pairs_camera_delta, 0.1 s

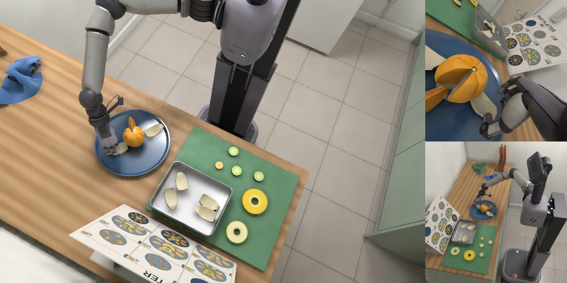R -342 19 1036, -10 42 90, 41 84 -35, 31, tips 13 9 91, 13 69 91, 5 37 62, -8 34 55. Base. Camera 1016, 10 -42 -90

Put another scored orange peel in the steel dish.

position x=+0 y=+1 z=+3 rotation rx=+0.0 ry=+0.0 rz=-0.2 grip=-1 thumb thumb_x=+0 thumb_y=+0 thumb_z=+0 index index_x=+0 index_y=+0 index_z=+0 middle middle_x=+0 middle_y=+0 middle_z=+0 ring ring_x=+0 ring_y=-1 ring_z=+1 | base forward=+0 left=+0 turn_left=+0.0
